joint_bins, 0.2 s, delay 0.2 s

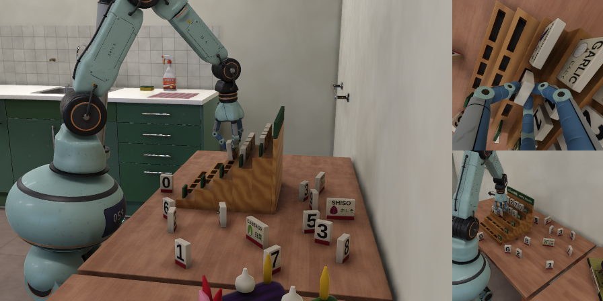R joints -34 15 116 -2 37 37, 355 263 981, 6 11 -99, 100 -4 6, 16, tips 0 -22 147, 11 6 147, -11 8 146. Torso joints 275. Base. Camera 613 -1229 1333, -18 96 -24, 98 18 0

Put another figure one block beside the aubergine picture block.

129 125 136 131 114 126 3 128 128 128 128 128 128 128 128 128 128 128 128 128
